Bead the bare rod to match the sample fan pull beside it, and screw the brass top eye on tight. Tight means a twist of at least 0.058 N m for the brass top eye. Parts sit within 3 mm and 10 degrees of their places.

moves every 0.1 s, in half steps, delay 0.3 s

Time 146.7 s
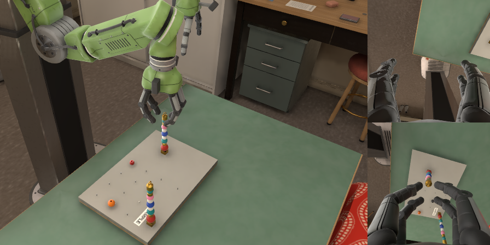C539 R493639427500600500600500492022t518481646i518519647m482518646r482482647e425601453 L506625507500600500466500406126t518574647i518426647m482426647r482574647e447583550

R513498513499382498500
R509500518500382500500
R504498518500382500500
R500498519500382500500
R497498518500384500500
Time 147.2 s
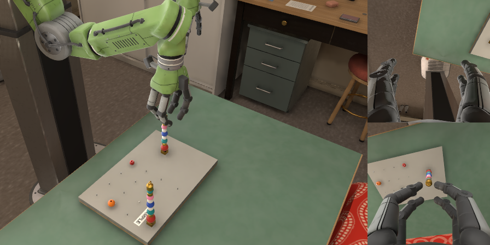C539 R497639429500600500552500586022t518481646i518519647m482518646r482482647e427598453 L506625507500600500466500406126t518574647i518426647m482426647r482574647e447583550

R494500518500398500500
R494500513500418500500
R495498508500454500500
R497498502502484499500
hold
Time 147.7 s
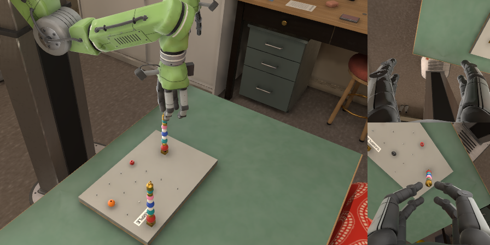C539 R497639433500600500454500589022t518481646i518519647m482518646r482482647e426596454 L506625507500600500466500406126t518574647i518426647m482426647r482574647e447583550

hold
hold
R499500503500496500500i500499500m500499500r500501500
R498500504500494500500t500505498i500491497m500492497r500508497
Rt500501500i500498500m500498500r500502500
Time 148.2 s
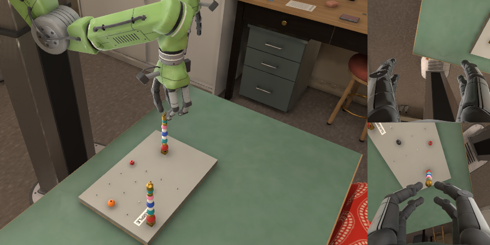C539 R497639434500600501442500582022t518481646i518519647m482518646r482482647e425595455 L506625507500600500466500406126t518574647i518426647m482426647r482574647e447583550

R498500501500498500500t500503501i500496501m500496501r500504501
Rt500502501i500498501
Rt500503501i500496501m500496501r500504501
Rt500505500i500495500m500494500r500506500
Rt500505500i500495500m500494499r500506499
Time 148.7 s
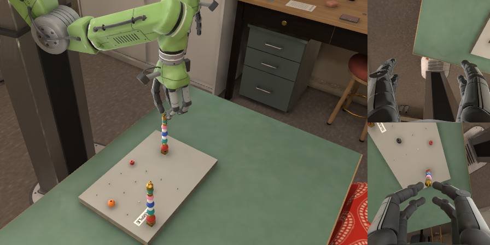C539 R497639434500600501440499580014t518484647i518514647m482514647r482486647e425595455 L506625507500600500466500406126t518574647i518426647m482426647r482574647e447583550

Rt500505500i500494500m500494500r500506500
Rt500505500i500494500m500494500r500506500
Rt500506497i500491495m500492496r500508496
Ri500491495
Rt500508497i500489495m500490495r500510495
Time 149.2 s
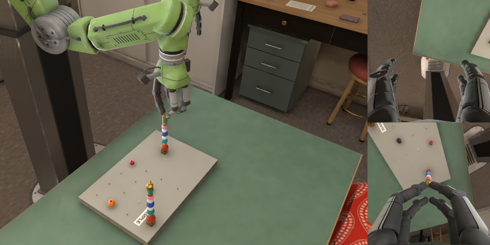C539 R497639434500600501440500580004t518490647i518509648m482507647r482493647e425595455 L506625507500600500466500406126t518574647i518426647m482426647r482574647e447583550

Ri500489496r500510496
Rt500509497i500488496m500489496r500511496
Rt500509496i500486494m500487495r500513495
R497500499499502498500t500510496i500484493m500486494r500514494
R499500498499512498500t500511495i500483492m500485493r500515493
R501500497500524500500t500512495i500482492m500484492r500516492
R502500496500530500500t500513494i500481490m500483491r500518491
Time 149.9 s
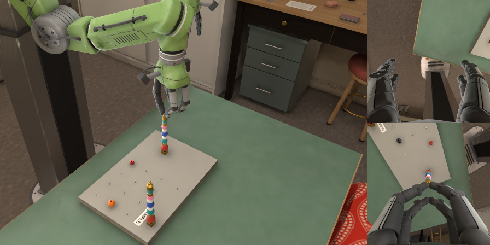C539 R497639434500600501440499580000t518492647i518508647m482506646r482494646e425595455 L506625507500600500466500406126t518574647i518426647m482426647r482574647e447583550

R501500494500530500500i500479489m500481490r500519490
R500500496500530500500t501514493i500478488m500480489r500520489
R500500496500530500500t501515493i500477488m500479489r500521489
R500500496499530498500t501516492i500476487m500478488r500522488
R500500496499528498500i500474486m500477487r500523487
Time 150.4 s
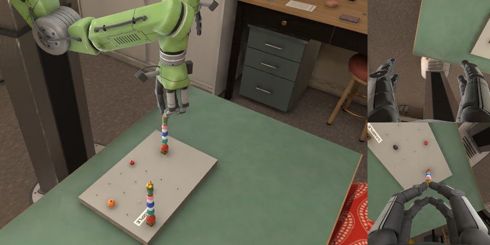C539 R498639433500600501460499592000t517492647i518508647m482505646r482495646e426596454 L506625507500600500466500406126t518574647i518426647m482426647r482574647e447583550

R499500498499518498500t501517491i500473485m500476486r500524486
Rt501518490i500472484m500475485r500525485
Rt502519490i500471483m500474484r500527484
Rt502520489i499470482m500473483r500528483
Ri499469481m500472482r500529482
